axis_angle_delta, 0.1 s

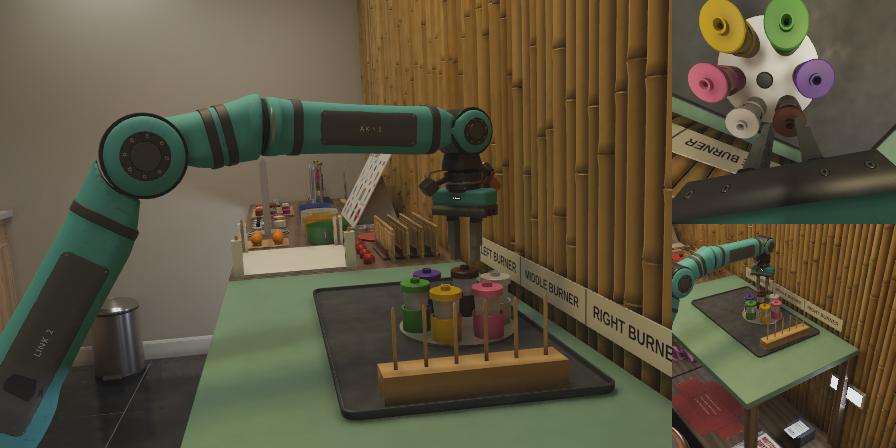R 761 500 926, 0 0 -100, -87 50 0, 31. Base. Camera 806 -617 1168, -25 96 -15, 97 24 -6

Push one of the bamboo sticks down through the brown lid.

position: 1.5 -5.9 3.5; rotation: -0.53 0.83 0.18 0.1; gripper: 2.9
base: 0.0 0.0 0.0
